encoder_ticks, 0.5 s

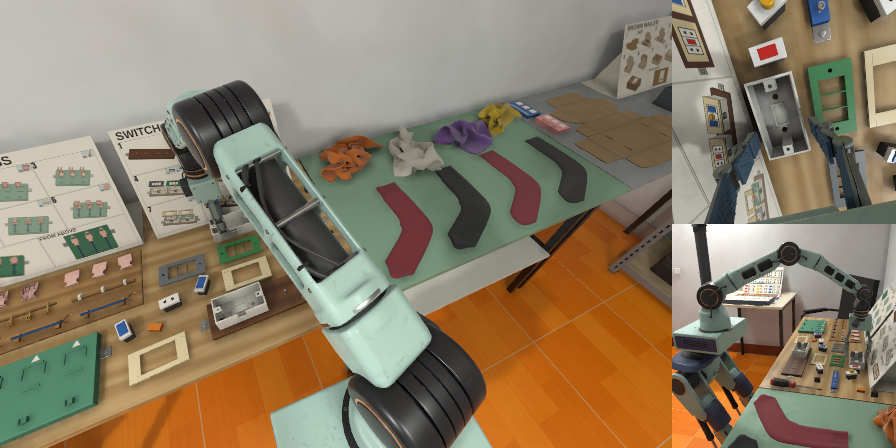R joints -19 59 -3 65 3 57 -77, 637 193 45, 0 0 -100, -100 -6 0, 77. Torso joints 335. Base. Camera -8 106 688, 60 -25 -76, -38 -93 0
1829,2716,2013,2783,2083,2695,1169,77,335,0,0,2048

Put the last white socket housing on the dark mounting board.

1829,2716,2013,2782,2083,2695,1169,52,335,0,0,2048
